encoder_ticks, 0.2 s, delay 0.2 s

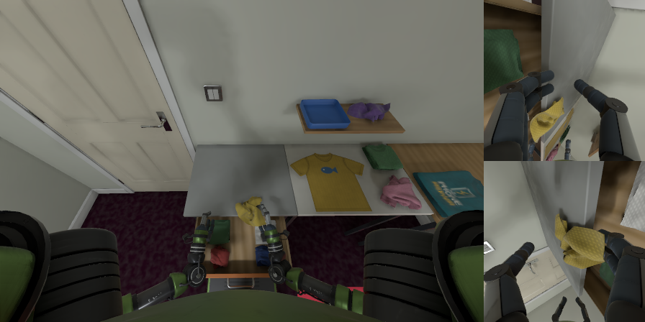R joints -65 -38 99 -121 -68 -44, 338 -103 853, 86 22 -46, -47 0 -88, 95, tips 0 -56 146, 12 56 147, -12 56 147. L joints -61 -45 106 -112 -66 -47, 326 157 859, 82 -13 -55, 56 8 82, 30, tips 0 24 146, 12 -24 147, -12 -23 147. Torso joints 670. Base. Head 0 55. Camera 102 0 1666, 57 0 -82, 0 -100 0
1312,1612,3170,675,1280,1547,95,0,-56,146,12,56,147,-12,56,147,1348,1540,3258,779,1293,1508,30,0,24,146,12,-24,147,-12,-23,147,670,0,0,2048,2047,2673

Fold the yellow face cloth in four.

1286,1615,3158,690,1256,1543,81,0,-50,146,12,47,147,-12,47,147,1348,1540,3258,779,1293,1508,30,0,24,146,12,-23,147,-12,-23,147,670,0,0,2048,2047,2673
